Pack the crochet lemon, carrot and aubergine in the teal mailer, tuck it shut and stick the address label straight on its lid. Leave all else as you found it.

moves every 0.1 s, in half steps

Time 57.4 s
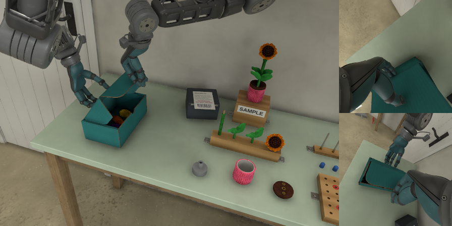C537 R484619439533594489431532565000t514540625i521550624m504547623r487551622e566551465 L449640455584546470546411492067t515494625i521412625m504411625r488412621e433560385

R527578490513500544500e577520488 L516504492505498518500m500504501
R515574493517500546500t501506498 L512504494505498518500m500503501
R508570496517500549500 L512502494506500516500m500502501
R498564499517500546500 L511502495505500513500
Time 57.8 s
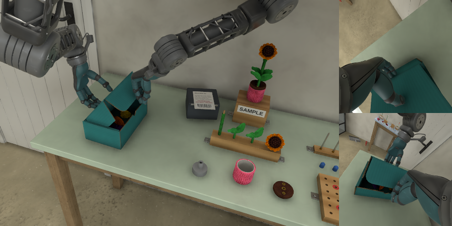C537 R486634439501600500425500567000t515541625i521551625m504549624r487551622e581555461 L451641454577558473557419489066t515494625i521412625m504413625r488412621e434561379

R492558501514500539500t500505498 L508502496503500510500
R479548505508498530500 L505502496
R477536506505498521500e488510482 L504502498500500503500
R487516505504500512500i500499500 L504502498500500503500m500501500
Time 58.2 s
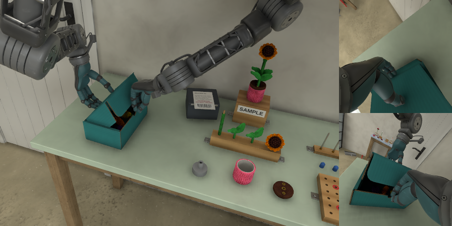C537 R481643440481598507427481565000t515542624i521552625m504549624r487551622e583559455 L451641454574561473561421488066t515494624i521412625m504414626r488412621e434561377

R506496499 L504502498502500504500
R527476492 L504502498502500504500m500499500
R540458489 L504504498501500506500
R544442487
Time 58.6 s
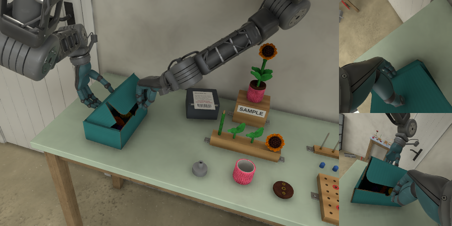C537 R486638439480598507427480565000t515542624i522552625m504549624r487551622e589558456 L451641454573563474562423487067t515495624i521412625m504413626r488412621e434562376

R535428488e540480523
R515420496e522480528 L504502498
R495424504501500498500e506484523 Lt501498500
R468448511t501505498i499498499
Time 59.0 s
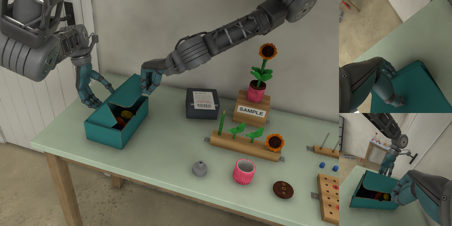C537 R489621438480598507427481566000t515542624i522552625m504550624r487551622e594554461 L452641454572564474563423487067t515495624i521412625m504413626r488412621e434562376

R450476516t501505499 Lt501497500
R461492514
R487498505
Lt499500500
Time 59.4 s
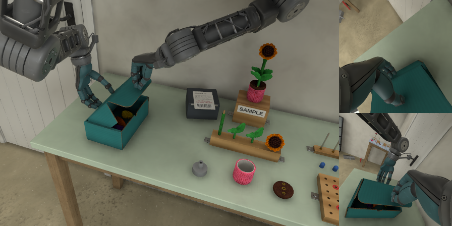C537 R482619440481598507427481566000t515542625i521552625m504550624r487551622e589554462 L452641454572564474563423487065t515493624i521412625m504413626r488412621e434562376

hold
hold
R498508499 L506500499t500501500
R496518499500502500500 L511500498501502498500
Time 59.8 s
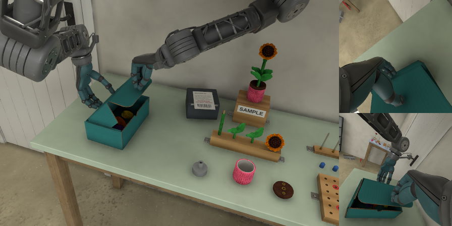C537 R482620440480598507427481566000t515542625i521552625m504550624r487551622e589554462 L452641454572564474563424487065t515493624i521412625m504413626r488412621e434562376

R498540499501502506500 L510500497
R500562500505502511500e497514480
R494564501506500516500 L501500498499500502500
R484550506507500522500t500504498 L500500500500500503500
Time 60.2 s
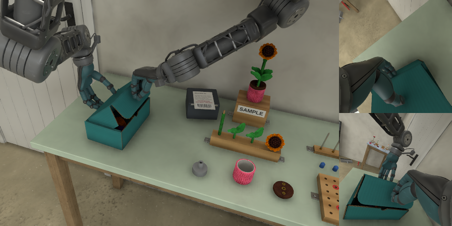C537 R480631441472595510430472566000t515542625i521552625m504550624r487551622e588557458 L453641453572564473563424486066t515494624i521412625m504412626r488412621e435562375

R480540508508500523500i500499500 L503500500503500507500
R483534507509500521500 L505502496504500512500m500500499
R492532501508500520500 L508504496506500519500
R501532498506500516500 L511506495508500523500
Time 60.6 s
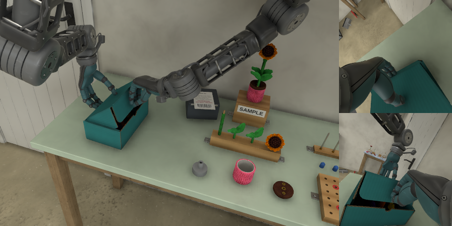C537 R478639442457589516435458563000t514541624i521550625m504549624r487551622e587560452 L454642453565573476571432483067t515494624i521412625m504411625r488412621e435562373

R509532494505500513500i501501500 L515506493510500527500m500502500
R512528494504500512500 L515506493509500529500
R515520493 L515508493509500529500
R515512496e500500500 L513508495510500524500
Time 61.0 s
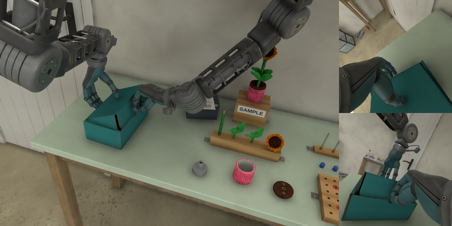C537 R480644440452586517438453562000t514541624i521550624m504549624r487551622e587562449 L455643453551584481582446480067t515494624i521412625m504412625r488412621e436563369

R510504497t500504498 L511508495507500515500
Lt501499500
Rt500504499 L504504498
R502500501 Lt501498500
hold
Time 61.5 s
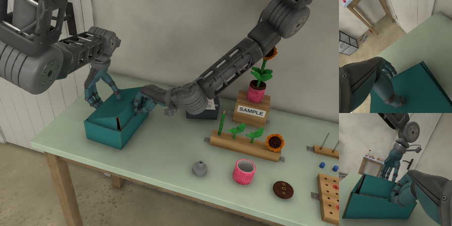C537 R481644440452586517438453562000t514542624i522552625m504550624r487551622e587562449 L456643453546587484585452478067t515495624i521412625m504413625r488412621e437564368

R500500500e513506482
Ri499499500e524512463 Lt501497501m500500501
Rt501504499e528514454
Re525514454
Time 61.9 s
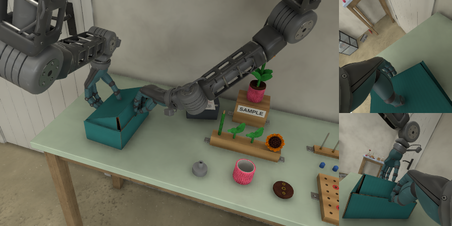C537 R481644440452586517438453563000t514542624i521552625m504550624r487551622e591564443 L456643453546587484585452478067t515494625i521412625m504412626r488412621e437563368

R500500503502500501500e523512453
Re520510451 Lt501499500i500501500r500503500
Re517508455 Lt501495500i500504500m500502499r500506500
Lt501493500i500505500
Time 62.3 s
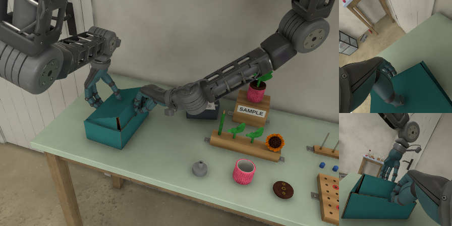C537 R481644440452586517438452562000t514542624i521551625m504550624r487551622e595566433 L456643453546588484585452478066t515494625i521413625m504413626r488414621e437564368

Lm500503499r500501500
L503504500499500502500i500503500r500501500
R500500500 Lt501492500i500503500m500503500
Lt500494500i500502500
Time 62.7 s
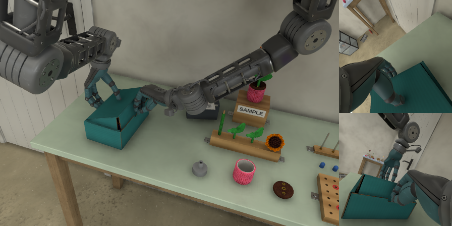C537 R481644440451586517438452562000t514542624i521551625m504550624r487551622e596566432 L456643453545588484585452478063t515493625i521416625m504414625r488414621e437564368

Lt501496500i500501500m500502500
R506496499 L504504498502500504500r500501500
R520488492 L507508497504502512500t500498500m500501500
R538480488 L510510497506504519500
R550476488500500497500i500499499 L510510497508504523500m500501500
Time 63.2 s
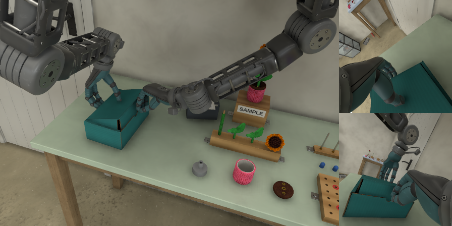C537 R485642439452586517438452562000t515542624i521552625m504550624r487551622e600565432 L456644453539591485588459476063t515493624i521416625m504415625r488415621e438564367

R549474503499500494500 L508510499508502523500t500498500
R546472535495498489500 L507510497508500523500
R540470568493498483500 L507512497507500522500
R524468588492496477500 L506512499507500522500t500499500i500497500m500498500r500497500
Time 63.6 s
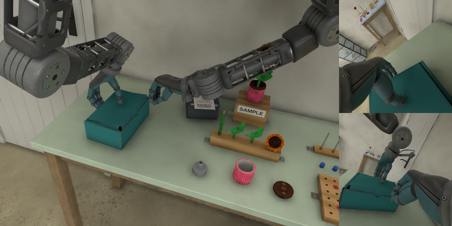C537 R495636445459590514434459563000t515542624i521553625m504550625r487551622e611560437 L457646453524597491593474473063t514494624i521417625m504415625r488415621e441565367

R506468592491496474500m500499500e505468579 L504510498508500520500t501498500i500499500m500501500r500501500
R490468594492494473500e483466591 L502508497507500517500t501499500i500497500m500498500r500498500
R478468590492494473500e467466592 L501506498505500513500t501500500i500498500
R467470582492494473500 L500506497
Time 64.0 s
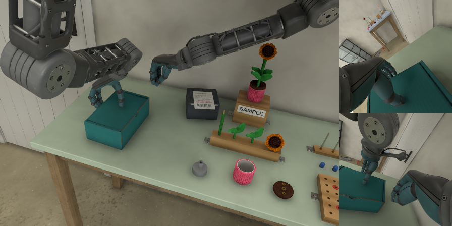C537 R495629465476597508425476562000t515542624i521553625m504550625r487551622e609553455 L457647453513599495595487472065t514494624i521414625m504414625r488413621e443565367

R458474573492494473500i500498500 L498506499501500506500
R448476566493494475500 Lt502499500
R452480554495494482500 Lt502498501
R472488529498496489500 Lt503497501
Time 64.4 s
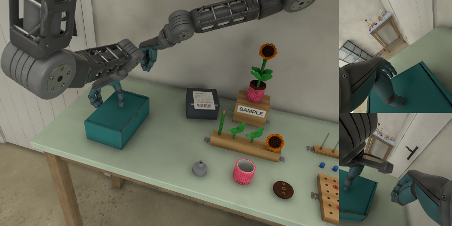C537 R485624480492600504420492559000t515542624i521553625m504550625r487551622e596548468 L457647453511599496595488472068t513496624i521413625m504413625r488413621e443566367

Rt501505499i499497499
Lt504495500
Lt504496500
Lt504496500
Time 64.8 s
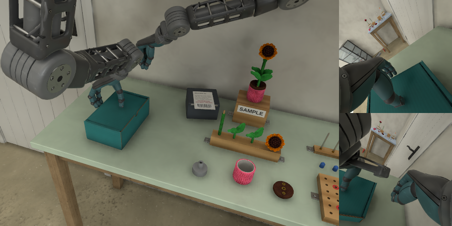C537 R485623481495600503420494559000t515543625i521553625m504550625r487551622e594547469 L457647453511599496595488472067t514495624i521413625m504413625r488413621e443566367

hold
R502500501 Lt504495501
Rt501504498i500498499
hold
Lt505494501
hold
Lt504494500i500503500m500502500r500503500
L496496499t502488500i500511500m500510500r500510500
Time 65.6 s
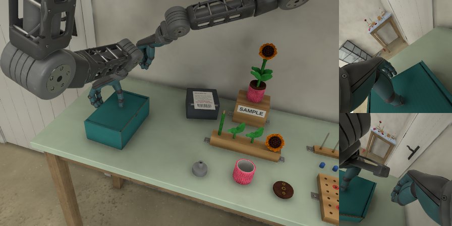C537 R485623481495600503420494559000t515542624i521553625m504550625r487551622e594547469 L457646453512599496595488472065t515494625i521415625m504414625r488414621e443566367

L489480502t501489500i500506500m500510500r500505500
R500500500 L490452490500502503500t499496500i500505500m500505500r500505500
L499426470502504504500t499497500i500503500m500503500r500503500e468488463
Re499496504 L518440439503508507500i500503500m500501500r500504500e469484444
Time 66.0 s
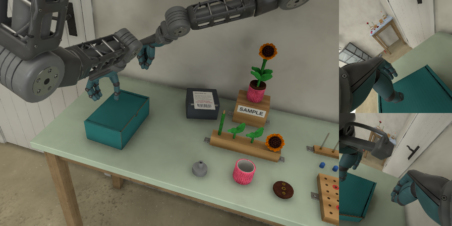C537 R485624481495600503420494559000t515542624i521553625m504550625r487551622e594547469 L456635449509600497595491470047t515485625i521422625m504422625r488421621e439564362

L539470417505516511500t500501500i500501500r500501500e480484432
L567490422508528516500t500497500i500502500m500501500r500501500e496490443
L591496447514538522500t500499500i500501500e511498466
L606494474520544524500t500495499i500503500e524506487
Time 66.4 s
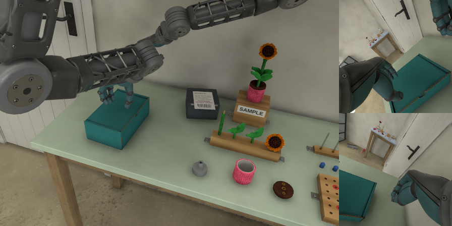C537 R485623481495600503420494559000t515542624i521553625m504550625r487551622e594547470 L471632435496600505586506449044t515483625i521424625m504424625r488423621e437562351

L611494488521546522500t500500499i500499500e529510501
L608494496522546521500t500501500i500499500e528512510
L606494502526546518500t500502500e528512515
L604494509527546517500e528512520
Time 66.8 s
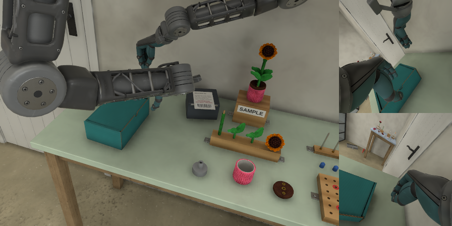C537 R485624481495600503420494559000t515542624i521553625m504550625r487551622e594547470 L494630435486596526562529427044t515483624i521424625m504424625r488423621e444565353

L603496516527546514500e528512527
L602496525529546511500e526512536
L602494533529546508500e524510542
L600494536529546508500e523508548
